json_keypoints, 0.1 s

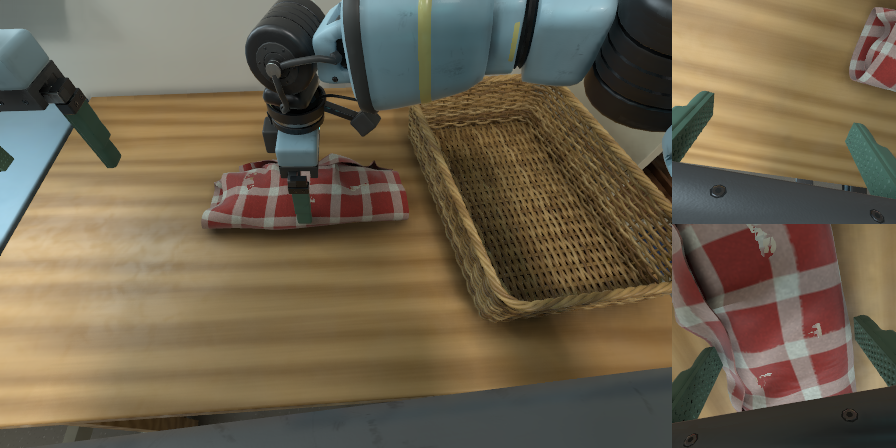R 541 1 55, -1 -1 -100, -99 11 0, 110. L 500 270 182, 0 -1 -100, -8 -100 1, 110. Base. Camera 204 -8 438, 56 -6 -83, -11 -99 0
{"right": {"points": [541.4, 1.3, 175.4, 605.2, -6.4, 55.1, 476.2, 7.6, 55.8]}, "left": {"points": [500.2, 270.8, 302.0, 495.0, 204.7, 182.7, 505.1, 334.3, 181.3]}, "base": [0.0, 0.0, 0.000]}

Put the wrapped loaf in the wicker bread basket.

{"right": {"points": [541.9, 1.3, 158.5, 605.8, -6.5, 38.2, 476.7, 7.7, 38.9]}, "left": {"points": [500.6, 270.5, 302.0, 495.4, 204.5, 182.7, 505.5, 334.1, 181.3]}, "base": [-0.1, 0.0, 0.000]}
